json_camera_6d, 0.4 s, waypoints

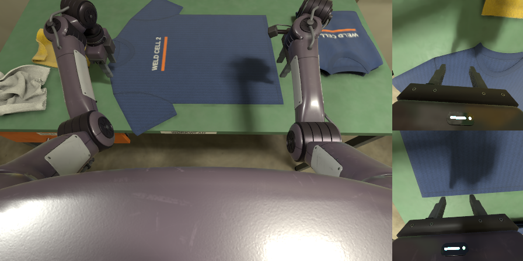R 315 -233 704, 0 40 92, 0 -92 40, 57. L -313 -234 704, -1 40 92, 0 -92 40, 57. Base. Head 0 66. Camera 1419, 0 -40 -92
{"right": {"position": [0.315, -0.233, 0.704], "rotation": [-1.000, 0.000, -0.001, 0.000, -0.917, 0.398], "gripper": 0.057}, "left": {"position": [-0.313, -0.234, 0.704], "rotation": [-1.000, 0.001, -0.007, -0.003, -0.915, 0.403], "gripper": 0.057}, "base": [0.000, 0.000, 0.000], "head": [0.000, 1.151]}

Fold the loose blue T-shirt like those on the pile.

{"right": {"position": [0.315, -0.231, 0.707], "rotation": [-1.000, -0.001, -0.001, 0.001, -0.917, 0.399], "gripper": 0.057}, "left": {"position": [-0.313, -0.232, 0.707], "rotation": [-1.000, 0.000, -0.007, -0.003, -0.915, 0.403], "gripper": 0.057}, "base": [0.000, 0.000, 0.000], "head": [0.000, 1.151]}
